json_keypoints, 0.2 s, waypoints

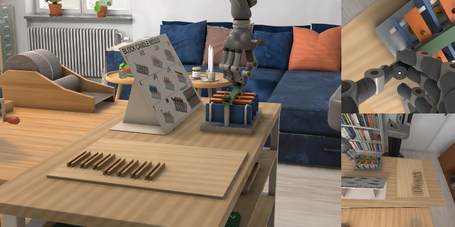R 538 -327 906, 0 0 -100, 49 87 0, 20, tips 0 -20 175, 30 10 175, 0 23 178, -30 10 175. Camera -26 1428 1264, 41 -87 -26, -90 -43 -1
{"arm": {"points": [538.4, -326.5, 1025.6, 528.7, -343.8, 905.6, 548.0, -309.3, 905.6], "thumb": [0.0, -19.9, 174.7], "index": [30.3, 10.2, 174.7], "middle": [0.0, 23.0, 178.3], "ring": [-30.3, 10.1, 174.7]}}

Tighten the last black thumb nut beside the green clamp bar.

{"arm": {"points": [539.6, -324.2, 1026.0, 529.1, -331.2, 906.0, 549.8, -317.4, 906.0], "thumb": [0.0, -8.9, 171.2], "index": [30.3, 12.1, 175.7], "middle": [0.0, 9.2, 174.3], "ring": [-30.3, 12.0, 175.7]}}
